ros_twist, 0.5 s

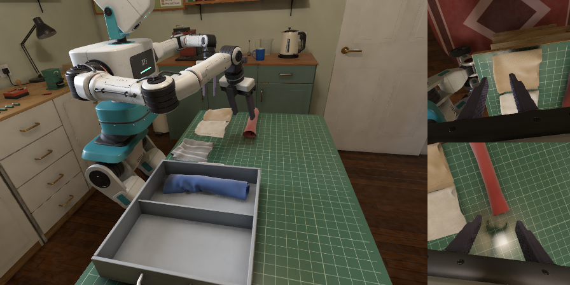R 543 -10 124, 17 31 -94, 86 -51 -1, 72. L 345 287 110, -1 -20 -98, 100 -6 0, 45. Base. Camera 589 -904 508, -17 85 -50, 98 17 -5

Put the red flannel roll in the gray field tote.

right_twist: {linear: {x: 0.049, y: 0.211, z: -0.041}, angular: {x: 0.11, y: -0.06, z: 0.70}}
right_gripper: {position: 0.072}
left_twist: {linear: {x: 0.000, y: 0.000, z: 0.000}, angular: {x: 0.00, y: 0.00, z: 0.00}}
left_gripper: {position: 0.045}
cmd_vel: {linear: {x: 0.000, y: 0.000}, angular: {z: 0.000}}
